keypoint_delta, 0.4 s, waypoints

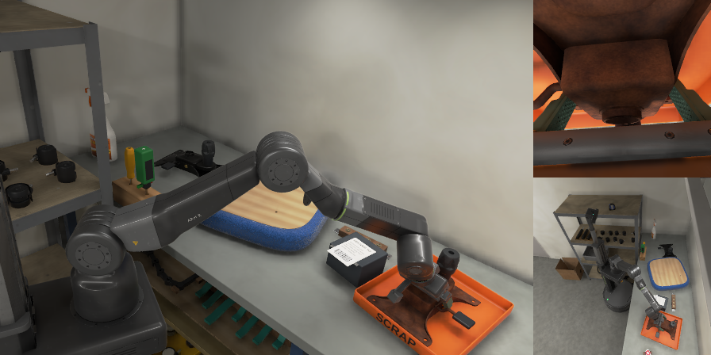R 494 752 844, 48 79 38, -62 0 78, 105. Base. Camera 1711, 4 47 88, 100 -9 0

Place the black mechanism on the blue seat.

R461446483499500501499500501 B500500500
